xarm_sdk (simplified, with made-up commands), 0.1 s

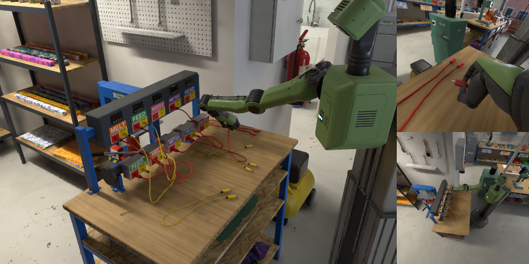R 357 -603 43, -13 -34 -93, -94 33 2, 2, tips 17 34 105, 19 58 108, 6 45 63, -10 43 56. Base. Camera 541 939 855, -1 -88 -47, -100 3 -3
arm.set_servo_cartesian([357.3, -603.2, 43.4, 179.0, -21.4, -109.0])
arm.set_gripper_position(20)
arm.move_thumb(17.2, 34.3, 105.3)
arm.move_index(18.6, 58.2, 108.2)
arm.move_middle(6.4, 44.8, 62.9)
arm.move_ring(-10.0, 42.9, 55.8)
base.move(0.0, 0.0, 0.0)

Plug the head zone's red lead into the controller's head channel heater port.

arm.set_servo_cartesian([385.6, -631.0, 80.4, 185.4, -22.7, -102.8])
arm.set_gripper_position(0)
arm.move_thumb(20.2, 52.7, 94.8)
arm.move_index(22.2, 39.3, 94.7)
arm.move_middle(6.4, 44.3, 63.6)
arm.move_ring(-10.0, 42.5, 56.1)
